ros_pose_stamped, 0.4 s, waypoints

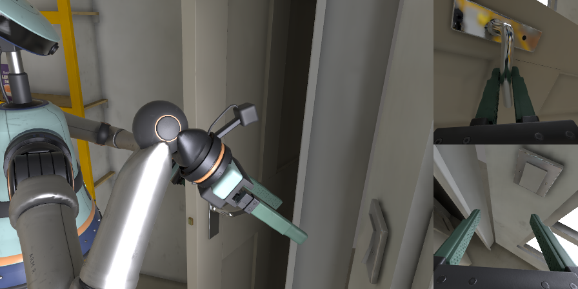R 357 -518 1209, 73 -23 -64, -30 -95 0, 80. L 455 -75 997, 25 -90 -36, -49 20 -85, 16. Camera 58 -837 1483, 46 81 -35, 87 -49 1
right_pose: {position: {x: 0.3567, y: -0.5180, z: 1.2092}, orientation: {x: 0.896, y: -0.140, z: 0.417, w: 0.063}}
right_gripper: {position: 0.0799}
left_pose: {position: {x: 0.4545, y: -0.0748, z: 0.9974}, orientation: {x: 0.284, y: -0.773, z: 0.565, w: 0.049}}
left_gripper: {position: 0.0165}

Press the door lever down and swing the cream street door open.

right_pose: {position: {x: 0.3557, y: -0.5179, z: 1.2096}, orientation: {x: 0.896, y: -0.141, z: 0.418, w: 0.063}}
left_pose: {position: {x: 0.4390, y: 0.0902, z: 1.0114}, orientation: {x: 0.229, y: -0.792, z: 0.555, w: -0.113}}
left_gripper: {position: 0.0000}
